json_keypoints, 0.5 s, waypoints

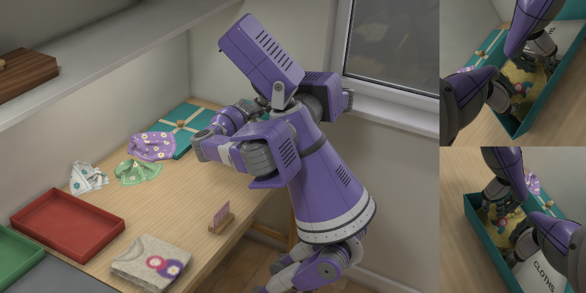R 401 -355 63, -15 -8 -98, 87 46 -17, 22, tips 15 28 124, 21 66 126, 4 66 125, -12 66 121. L 409 -256 63, -16 7 -98, -89 42 17, 20, tips 15 -29 124, 21 -65 126, 4 -64 125, -13 -64 122. Base. Camera -514 1322 1281, 45 -70 -55, -85 -53 0
{"right": {"points": [419.0, -344.8, 181.5, 382.3, -364.2, 66.9, 419.2, -344.8, 59.6], "thumb": [15.1, 28.3, 124.3], "index": [20.6, 65.5, 125.5], "middle": [4.3, 65.7, 125.4], "ring": [-12.4, 65.8, 121.3]}, "left": {"points": [428.3, -265.1, 180.8, 391.4, -248.0, 66.1, 427.4, -264.8, 59.1], "thumb": [15.0, -29.0, 124.3], "index": [21.0, -64.5, 125.6], "middle": [3.9, -64.1, 125.5], "ring": [-12.6, -64.5, 121.6]}, "base": [0.0, 0.0, 0.000]}

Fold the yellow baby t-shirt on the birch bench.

{"right": {"points": [428.5, -354.5, 268.9, 402.0, -365.3, 150.4, 441.3, -349.2, 147.9], "thumb": [14.8, 27.6, 124.5], "index": [20.5, 65.6, 125.5], "middle": [4.4, 64.9, 125.0], "ring": [-12.4, 65.9, 121.3]}, "left": {"points": [433.7, -237.9, 268.8, 409.3, -227.4, 150.0, 446.5, -242.9, 147.9], "thumb": [15.1, -28.6, 124.6], "index": [20.9, -64.8, 125.9], "ring": [-12.7, -64.6, 121.6]}}
